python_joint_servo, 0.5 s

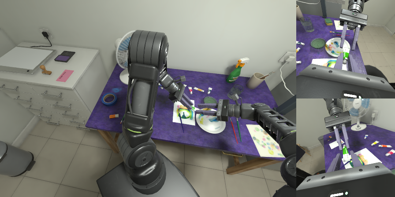R joints -19 69 2 64 43 72 62, 484 225 165, -44 76 -47, 87 50 -1, 36. L joints -4 20 -47 121 59 61 36, 458 270 163, 39 -66 -63, -86 -50 -1, 18. Torso joints 540. Camera 16 63 791, 35 50 -80, 82 -57 0
right.servo_j([-0.329, 1.202, 0.029, 1.109, 0.758, 1.252, 1.091])
right.gripper.move(0.036)
left.servo_j([-0.066, 0.350, -0.819, 2.106, 1.036, 1.069, 0.635])
left.gripper.move(0.018)
torso.move(0.540)

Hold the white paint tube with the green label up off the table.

right.servo_j([-0.344, 1.217, 0.037, 1.118, 0.765, 1.221, 1.093])
left.gripper.move(0.016)
